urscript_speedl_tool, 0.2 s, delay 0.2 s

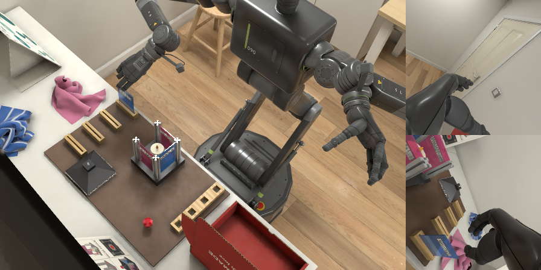R -202 1207 995, -49 85 19, -52 -11 -84, 26, tips 15 26 124, 23 67 125, 7 67 125, -10 40 66, -21 39 60. L 370 832 483, -60 19 -77, -79 -4 61, 96, tips 15 12 123, 21 -106 124, 4 -106 125, -13 -107 122, -28 -104 102. Base. Camera 2205, 5 84 55, 100 -5 0

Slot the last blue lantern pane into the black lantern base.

speedl(in_tool([0.015, -0.008, 0.043, 0.06, 0.00, 0.10]), a=5) # right
rq_move(187) # right
set_thumb([0.000, 0.000, 0.000]) # right
set_index([0.000, 0.000, 0.000]) # right
set_middle([0.000, 0.000, 0.000]) # right
set_ring([0.000, 0.000, 0.000]) # right
set_little([0.000, 0.000, 0.000]) # right
speedl(in_tool([0.000, 0.000, 0.002, 0.00, 0.00, 0.00]), a=5) # left
rq_move(0) # left
set_thumb([0.000, 0.000, 0.000]) # left
set_index([0.000, 0.000, 0.000]) # left
set_middle([0.000, 0.000, 0.000]) # left
set_ring([0.000, 0.000, 0.000]) # left
set_little([0.000, 0.000, 0.000]) # left
set_base([0.000, 0.000, 0.00])
